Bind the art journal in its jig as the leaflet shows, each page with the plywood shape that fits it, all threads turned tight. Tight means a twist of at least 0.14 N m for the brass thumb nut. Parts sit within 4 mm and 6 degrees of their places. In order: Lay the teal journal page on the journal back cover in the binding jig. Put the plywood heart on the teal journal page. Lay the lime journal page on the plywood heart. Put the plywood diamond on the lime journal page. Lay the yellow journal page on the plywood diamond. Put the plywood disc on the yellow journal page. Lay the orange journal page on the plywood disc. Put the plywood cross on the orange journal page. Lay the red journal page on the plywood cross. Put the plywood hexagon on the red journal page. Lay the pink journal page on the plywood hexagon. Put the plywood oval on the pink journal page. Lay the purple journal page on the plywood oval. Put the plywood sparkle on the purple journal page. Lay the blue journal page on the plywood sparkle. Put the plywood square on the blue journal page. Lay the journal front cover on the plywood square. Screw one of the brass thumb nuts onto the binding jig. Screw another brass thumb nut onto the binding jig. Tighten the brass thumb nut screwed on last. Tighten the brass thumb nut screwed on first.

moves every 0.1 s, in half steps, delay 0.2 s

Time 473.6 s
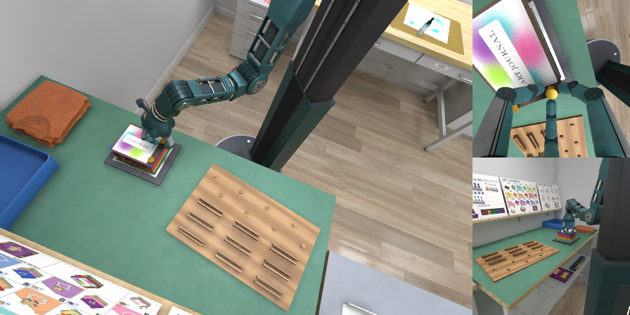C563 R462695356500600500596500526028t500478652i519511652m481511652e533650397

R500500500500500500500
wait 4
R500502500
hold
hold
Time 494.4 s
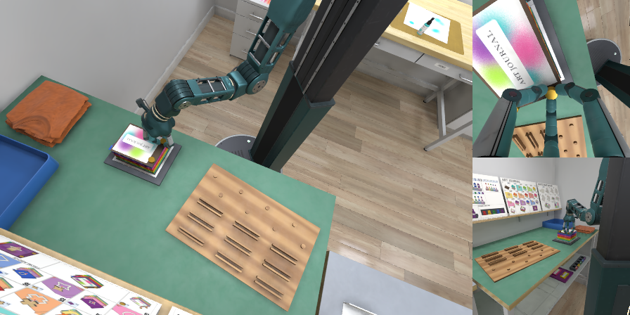C563 R462696357500600500597500526015t500484652i514508652m486508652e533650397

R500498500500506500500t500520489i476486484m525486483
R500498500500510500500t500521488i475485482m526485481
R500498500500514500500
R500498500500516500500
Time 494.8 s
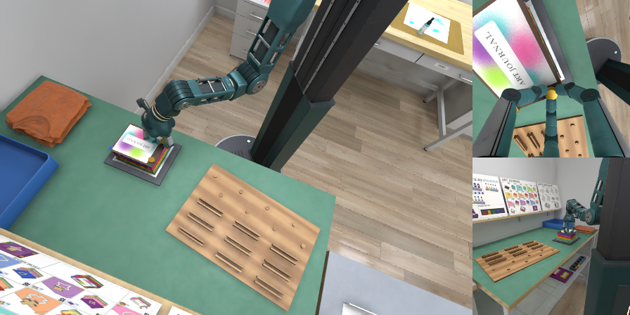C563 R462696357500600500598500522015t500484652i514508651m486508652e533650397

R500498500500512500500t500521488
hold
R500498500502504501500
hold
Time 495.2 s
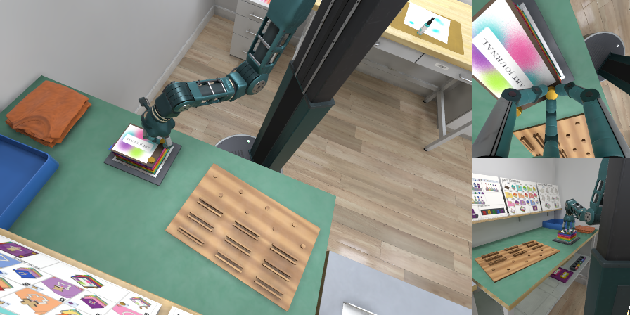C563 R462696356500600500599500515015t500484652i514508651m486508652e532650396

R500498500500502500500
hold
hold
hold
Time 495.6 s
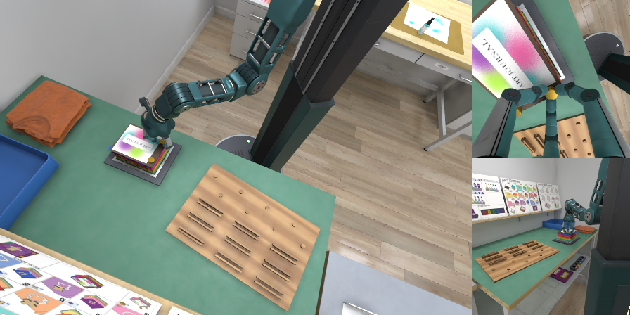C563 R462696356500600500599500514015t500484652i514508651m486508652e532650396

hold
hold
hold
R501496502
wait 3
R500498500500514500500
R500498500500524500500
R500496500500522500500
R501496502500514500500i474485482m526484481
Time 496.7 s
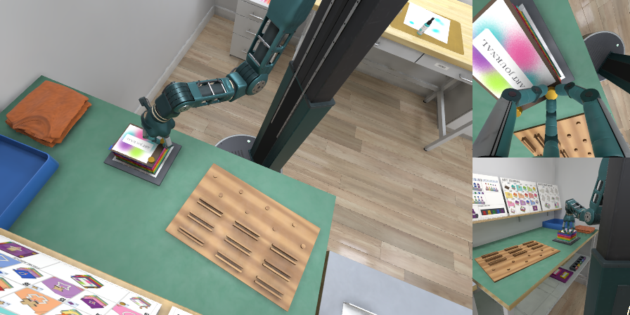C563 R462696356500600500600500509015t500484652i514508651m486508652e532650396

hold
R501498502
hold
hold
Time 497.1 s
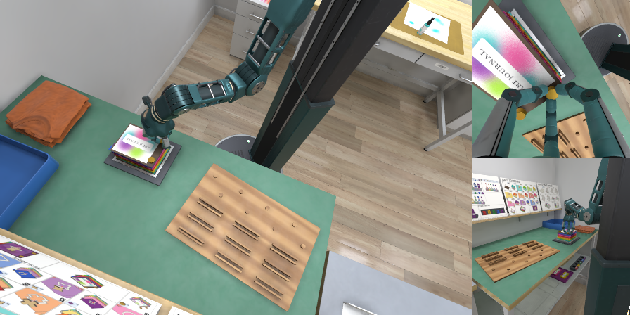C563 R461695356500600500600500501015t500485651i515509652m486508652e532650395

hold
R502498501500514500500t500519489i474485482m525485482
R502498501500524500500
R502498501500522500500
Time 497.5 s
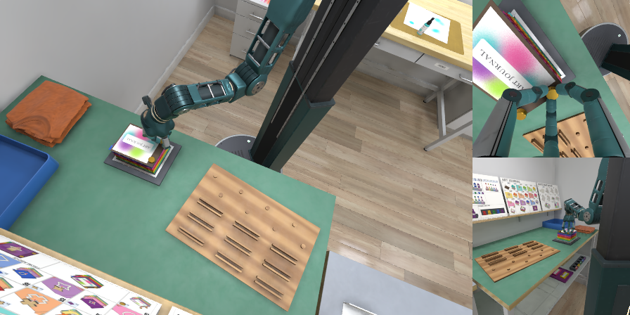C563 R461695356500600500600500498015t500486651i515509652m486508652e531649395

R502498501500512500500
R502498501
hold
hold
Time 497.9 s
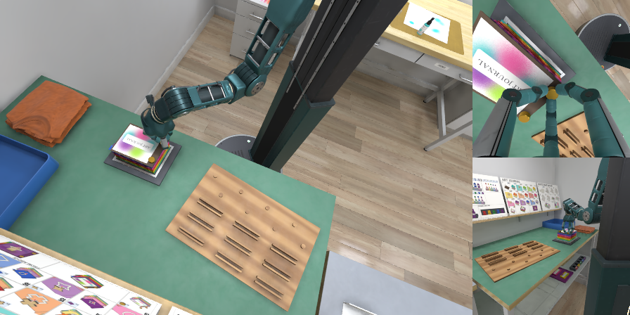C563 R461695357500600500599500488015t500485651i515509652m486508652e531649394

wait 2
R502498501500514500500
R502498501500524500500
R502498501500520500500
R502498501500512500500
hold
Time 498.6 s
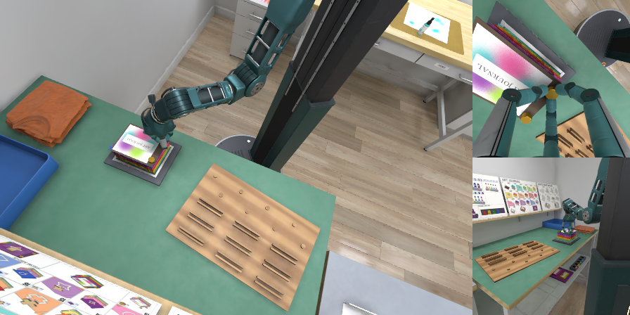C563 R462695357500600500598500478015t500485651i515508652m487508652e530649393

hold
hold
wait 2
R502498501500514500500i474485481m526485482
R502498501500524500500
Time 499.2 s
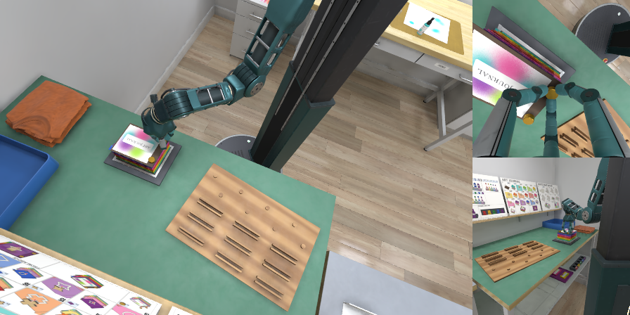C563 R462695357500600500597500475015t500485651i515508652m487508652e530649393

R500498500502522501500
R500498500502512501500
Rt500521488i474485481m527485481
hold
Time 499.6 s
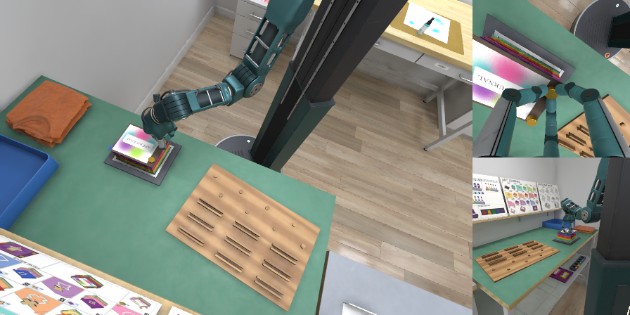C563 R462695357500600500593500464015t500485651i514508651m486508652e529648391

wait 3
Rt500511495i486492492m515492492
Rt500501500i499500500m501500500
Rt500499500i501500500m499500500
R502494501t500501500i499500500m501500500
R502480501t500500499i500500499m501500499
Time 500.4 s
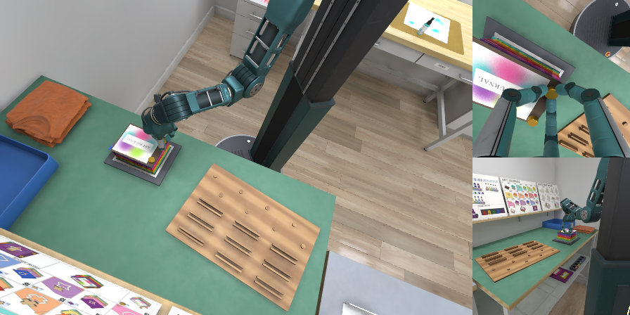C563 R462695357500600500593500463018t500483652i516509652m485509652e529648391

R500468500t500501499i499499499
R497466495498494499500t500497499i503502500m497502499
R497474491498488499500t500495500m495503500
R492480479500478500500t500495501i504502501
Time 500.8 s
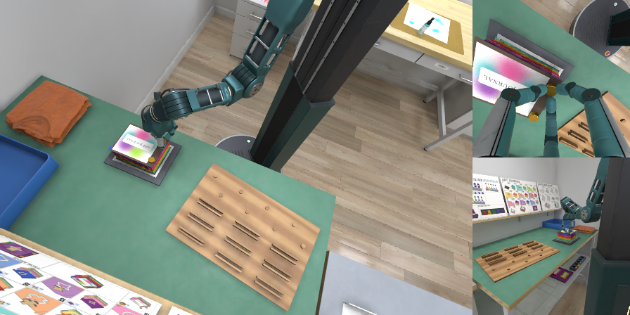C563 R462691357500600500593500463018t500483652i515509651m485508652e528648390

R485486468500470500500
R482492463499466502500
R484500464498466501500t500499500
R486504462498464501500
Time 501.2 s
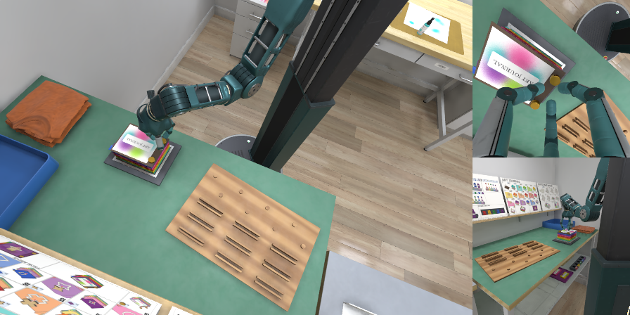C563 R459687352500600500598500479028t500478652i519511652m481511652e526646388

R488504463500464500500
R488506463500464500500
R488510465499466502500
R490510472499472502500
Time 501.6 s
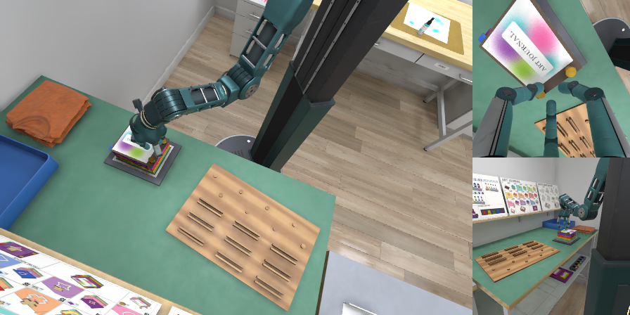C563 R457688344500600500600500505029t500477652i519511652m480511652e523645386

R494510479502476501500
R497508489502484501500
R497504495500492500500
hold
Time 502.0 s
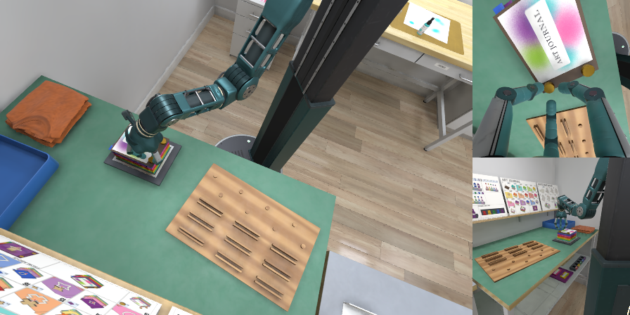C563 R455690338499600501597500524029t500477652i519511652m480511652e522644384

hold
hold
hold
hold
hold
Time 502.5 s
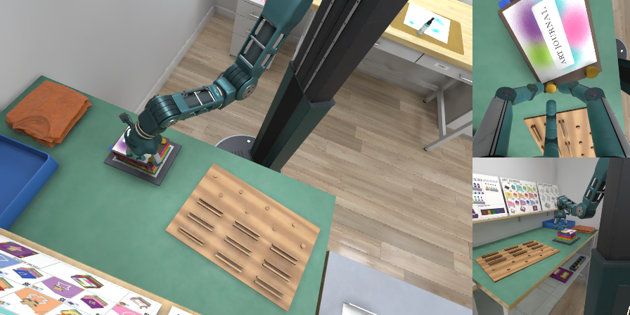C563 R454690338500600500597500526029t500477652i519511652m480511652e522644384

hold
R500502500
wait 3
R501510498
R501520498
R502524499
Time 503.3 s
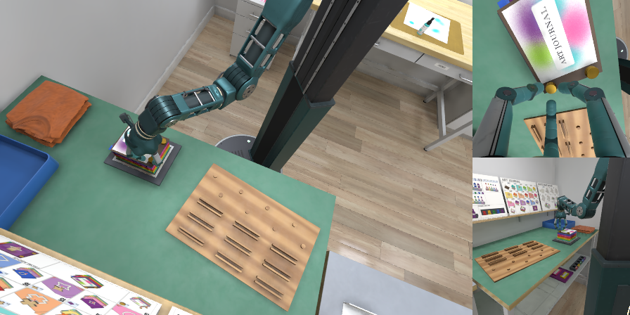C563 R454691338500600500597500526029t500477652i519511652m480511652e522644384

R502522499t500502500i498499500m501499500
R500514500t500505500i496498500m503498500
R500506500
Rt500505500i496498500m503498500
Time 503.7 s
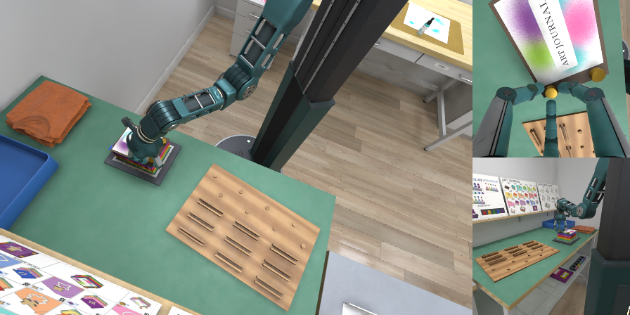C563 R455695338500600500597500526025t500479652i518510652m481511652e522644385

Rt500504500i496498500m503498500
Rt500499500i501500500m503498501
Rt500501499i498499499m499500500
R500502500500502500500t500511495i487492493m511494494
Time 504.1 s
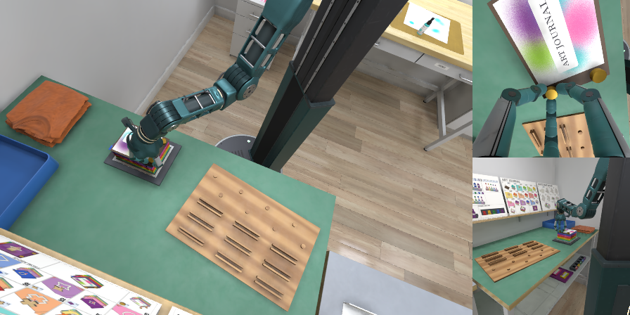C563 R455695338499600500597500526020t500482653i516509653m485509653e522644385

Rt500520490i476486485m521488486
Rt500523488i473484481m525485482
R500500500500502500500t500519490i477486485m522488486
R501500498500506500500t500516491i479488487m519489488
R501500498500510500500t500516492m518489489
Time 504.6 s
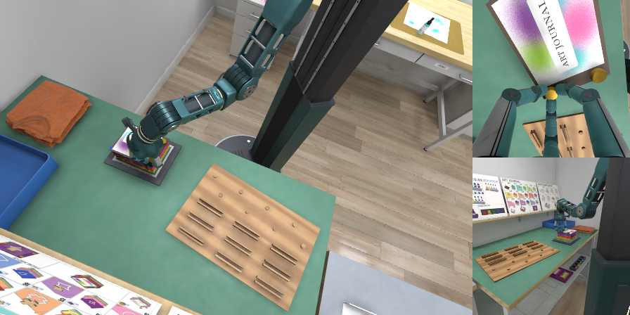C563 R455696338499600500597501525015t500484652i514508652m486508651e522644385

R500500500500514500500i480488488
R500500500500520500500t500518491i477487486m520488487
R501500498500532500500t500515492i480489488m518490489
R501500498500544500500
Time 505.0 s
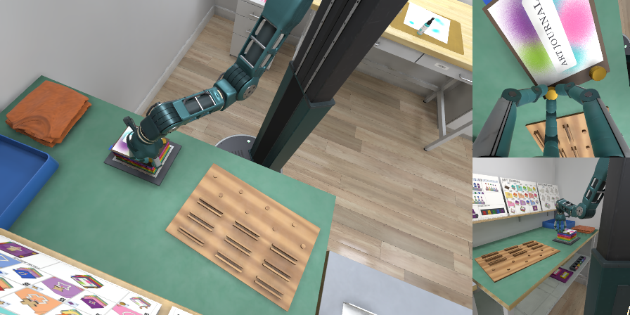C563 R455696338499600500599501517015t500484652i514508652m486508651e522644384

R500500500500548500500t500516492i479488487
R500500500500550500500t500518490i477487485m521488486
R501500498500550500500t500517491i479488486m519489488
R501500498500550500500t500515493i481489489m517490490
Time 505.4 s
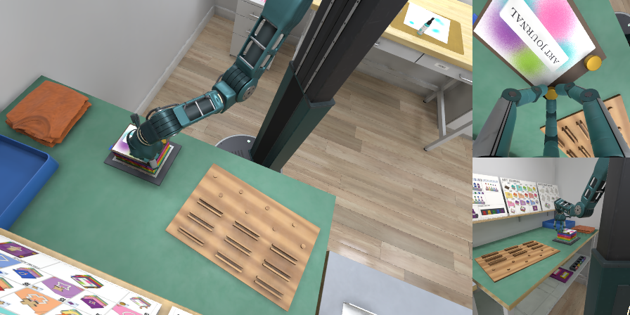C563 R455696338499600500599501487015t500484652i514508652m486508651e520642380

R500500500500548500500t500516492i480488487m518489489
R500500500500548500500t500518490i477487485m521488486
R501500498500548500500t500517491i479488486m519489488
R501500498500550500500t500515492i481489488m517490490
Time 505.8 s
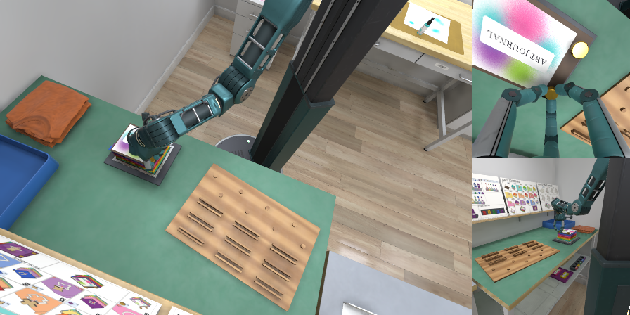C563 R455696338499600500589501454015t500484652i514508652m486508651e517638375

R501498498500550500500
R500498500501548498500t500518491i478488486m519489488
R501500498501548498500t500520489i476486484m522487485
R501500498500550500500t500515492i481489488m517490489
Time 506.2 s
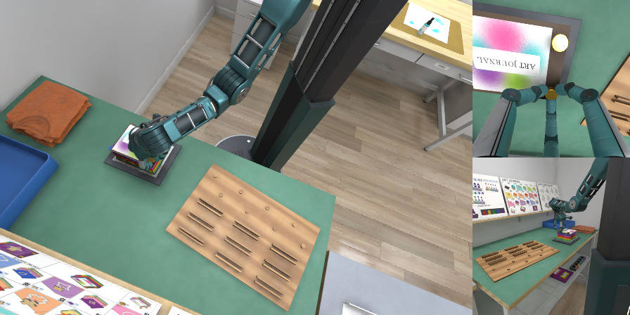C563 R455696338499600500567501426015t500484652i514508652m486508651e513634371

R502498501500550500500t500517491i478488486m519489488
R500498500498546499500t500520489i476486484m522487486
R500498500500528500500t500516492i481489488m517490490
R500498500500512500500
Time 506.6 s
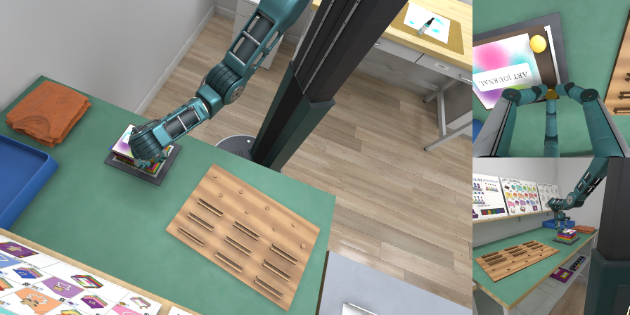C563 R455696338499600501537501407015t500484652i514508652m486508651e508628367

hold
Ri480489488m518489489
Rt500513493i483491490m515491491
R501500498500498500500t500505498i494497497m505497497
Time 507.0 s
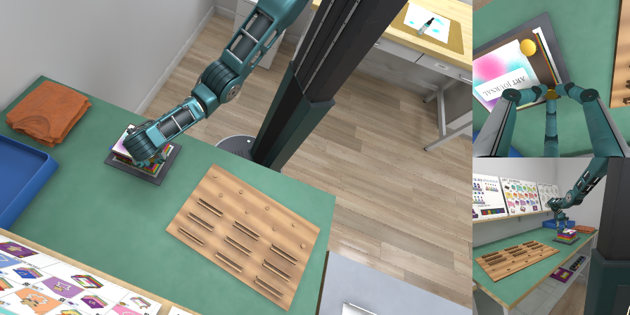C563 R455696338499600501529501404015t500484652i514508652m486508651e507627366

Rt500499500i501500500m499500500
R500500500500496500500t500499500m499501500
R500500500500488500500t500499500i501501500m499501500
R500500500500454500500t500498500i502501500m498501500
R502500499500420500500t500496500i503502500m497502500
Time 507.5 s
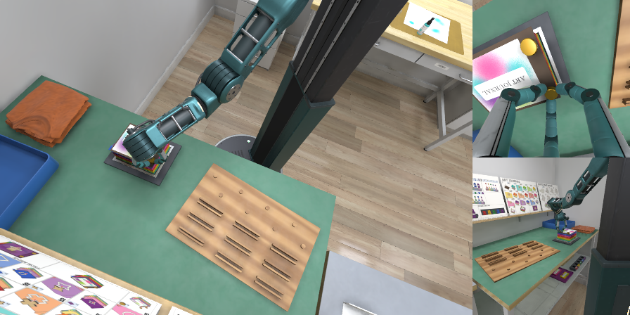C563 R455695338500600501531501405020t500482652i516509652m484509652e507627366

R502500501500402500500t500497499m498501500
R501500502500398500500t500497500
R501500502500398500500i501501500m499501500
R501502502500398500500
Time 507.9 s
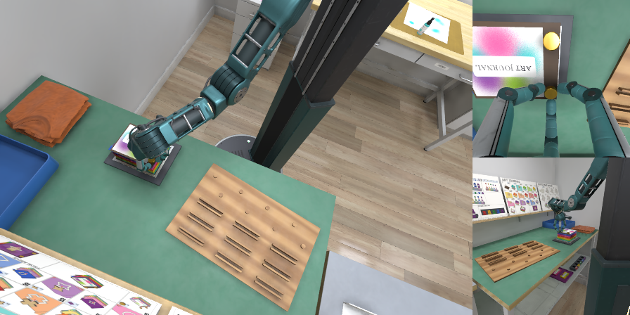C563 R455695337500600500577500436026t500478652i519511652m482510652e516637374

R500502500500398500500m498501501
R499500502500404500500
R499500502500434500500
R498500501499468502500i501500500
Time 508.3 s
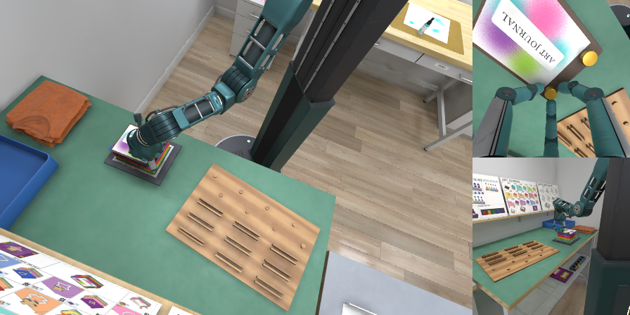C563 R455695337500600501600500504029t500477652i519511652m481511652e522643383

hold
R500500500500498500500
hold
hold
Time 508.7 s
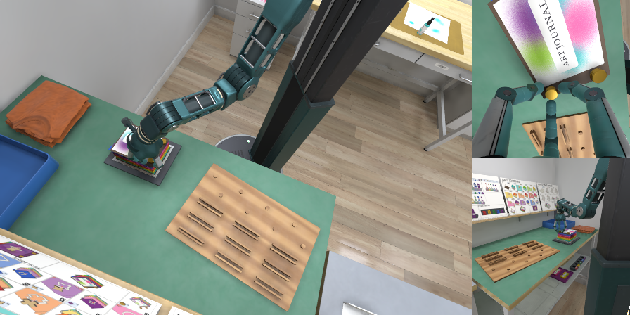C563 R455695338499600501597501526029t500477652i520511652m480511653e522644385

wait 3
Rt500503500i498499500m503498500
Rt500505500i496498500m505497500
Rt500505500i496498500
Rt500505500i496498500m505497500
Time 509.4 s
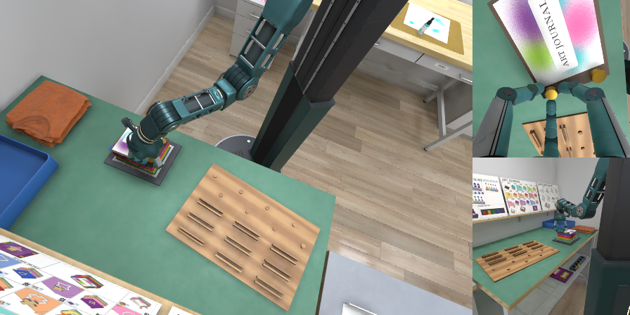C563 R455695338499600501597501526025t500480652i519511652m482510653e522644385

Rt500504500i496498500
Rt500505497i493496496m507496496
Rt500514492i482489489m519489488
Rt500520488i475486482m526485481
R500500500500502500500i476486484m524486483
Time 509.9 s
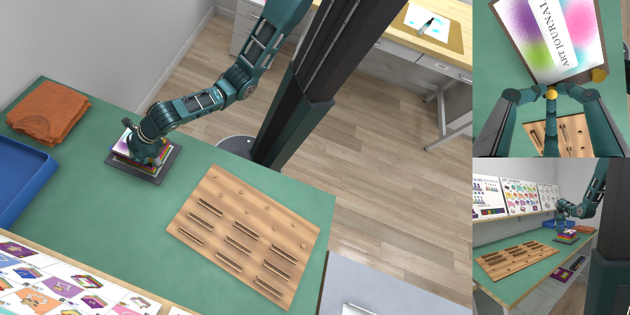C563 R455695338499600501597500526016t500484652i515508652m486508652e522644385

Rt500514493i482490489m519489488
R500498500500504500500t500515492i481489488m520488487
R500498500500506500500t500516492i480488488
R500498500500508500500
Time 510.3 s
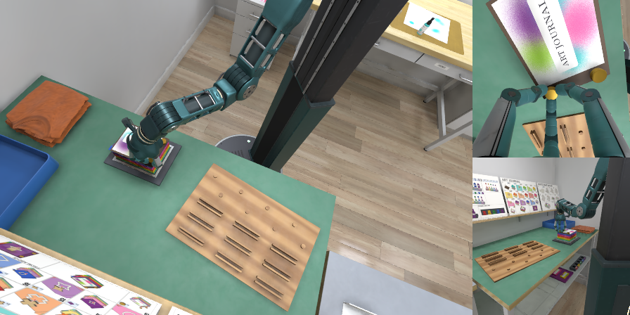C563 R455696338499600501597500524015t500484651i514508651m487508652e522644384

R500498500500512500500i480488487
R500498500500516500500t500517491i479487486m522487485
R500498500500514500500t500519489i476486483m524486482
Rt500521488i473484481m527484480
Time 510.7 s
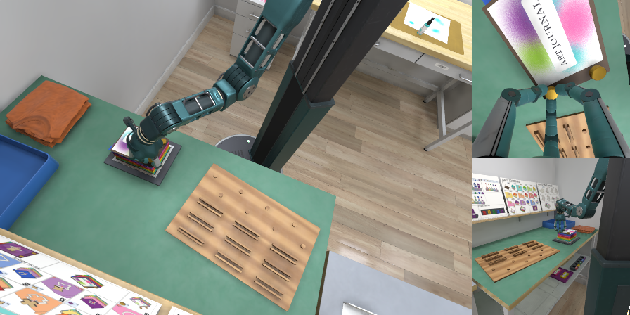C563 R455696338500600501599500517015t500484652i514508652m487508652e522644384

Rt500523487i472484480m528484479
Ri472484479
hold
hold
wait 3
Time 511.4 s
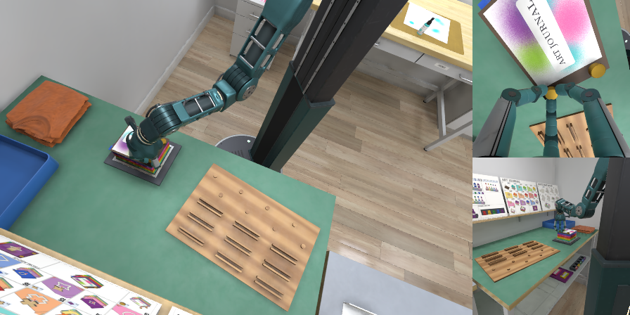C563 R454696338500600501599500514015t500484651i514508651m487508651e522644383

R502496501
hold
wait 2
R500498500500514500500
R500498500500524500500
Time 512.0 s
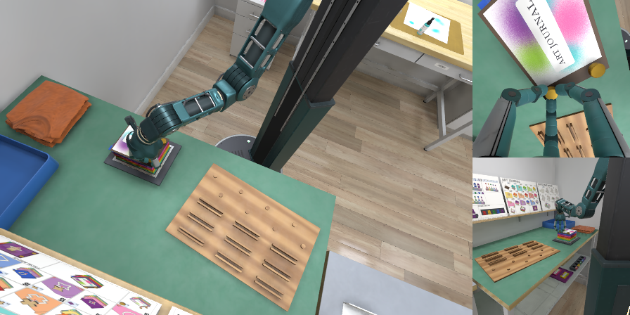C563 R455695338500600501599500514015t500484651i514508651m487508651e522644383

R502498501500522500500
R502498501500512500500
hold
hold
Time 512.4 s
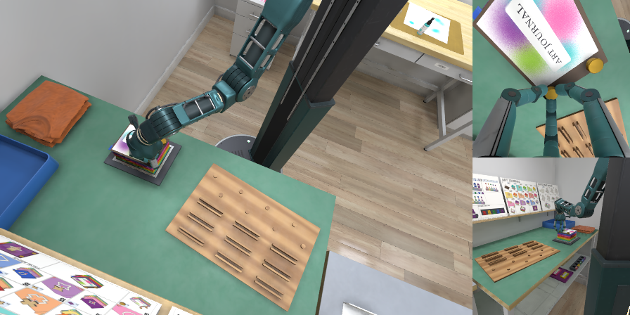C563 R454696338500600501600500501015t500484651i514508651m487508651e521643382

hold
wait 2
R502496501500514500500
R502496501500524500500
R500498500500522500500
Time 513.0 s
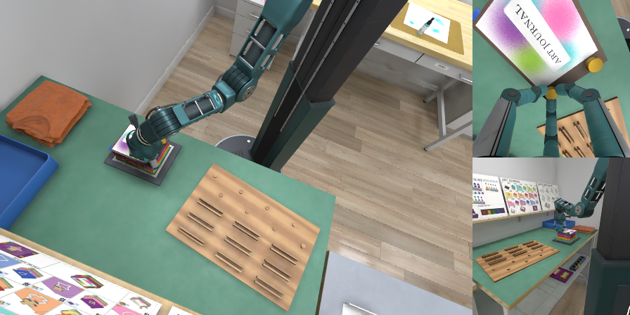C563 R455695338500600501600500498015t500484651i514508651m487508651e521643382

R500498500500512500500
R502498501500506500500
hold
hold
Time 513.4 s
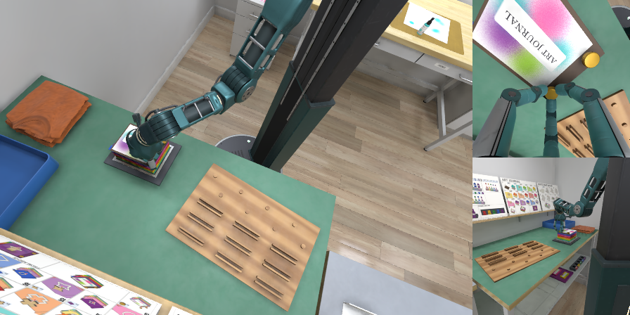C563 R454696338500600500599500488015t500484651i514508651m487508651e520642380

hold
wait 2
R502498501500520500500
R502498501500536500500
R502496501500544500500
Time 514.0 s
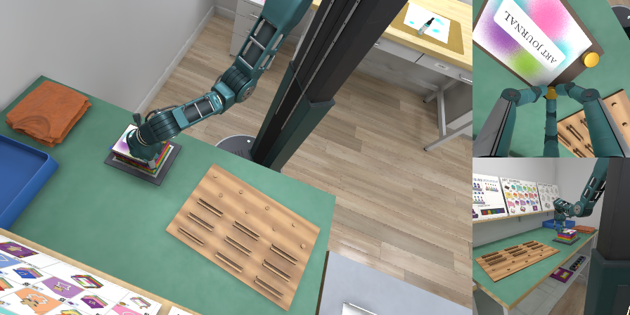C563 R454696338500600500599500483015t500484651i514508651m487508651e520642380

R502496501500540500500t500520488i475485482m525485482
R500498500500528500500t500518490i478486485m522486485
R500498500500514500500t500517491i479487486m521487486
Rt500520489i476485483m524485483
